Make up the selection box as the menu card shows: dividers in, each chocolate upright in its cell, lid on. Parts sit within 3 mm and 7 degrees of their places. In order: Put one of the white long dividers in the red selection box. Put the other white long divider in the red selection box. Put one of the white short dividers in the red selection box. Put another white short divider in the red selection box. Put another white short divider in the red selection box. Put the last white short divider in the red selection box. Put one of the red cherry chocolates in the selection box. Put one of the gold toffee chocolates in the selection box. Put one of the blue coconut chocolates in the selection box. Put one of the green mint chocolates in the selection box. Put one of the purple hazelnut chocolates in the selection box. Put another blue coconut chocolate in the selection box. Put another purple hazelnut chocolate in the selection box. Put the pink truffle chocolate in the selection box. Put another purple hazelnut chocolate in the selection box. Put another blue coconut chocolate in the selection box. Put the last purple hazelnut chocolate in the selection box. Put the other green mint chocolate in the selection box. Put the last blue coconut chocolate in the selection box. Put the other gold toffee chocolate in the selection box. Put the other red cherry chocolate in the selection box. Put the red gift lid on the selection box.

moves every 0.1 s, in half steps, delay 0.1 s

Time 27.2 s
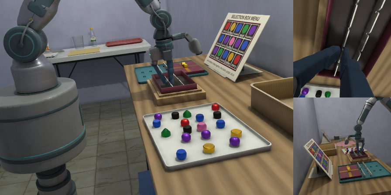C519 R514580515505600502599495513007e450442506

R496468524
R497486549
R494496579498502502500
R492498599
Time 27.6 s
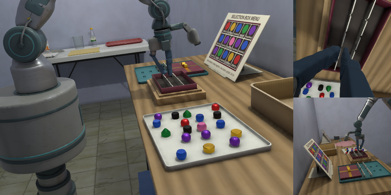C519 R514573520505600502599495513007e446439508

R491498611500500502500
R491498611500500502500
R491498611
R489498612502500502500
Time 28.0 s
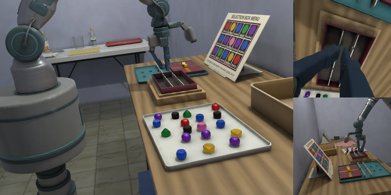C519 R513573541504600500599496512007e446441519

R491496611502500502500
R491498611502502504500
R493498611
R491502609500500502500
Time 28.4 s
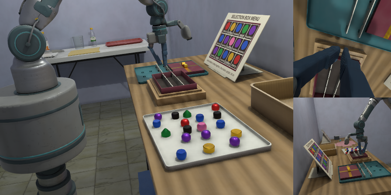C519 R511573565502600500599498511007e447445530

R492522599500500502500
R494544583
R497554549
R498546520
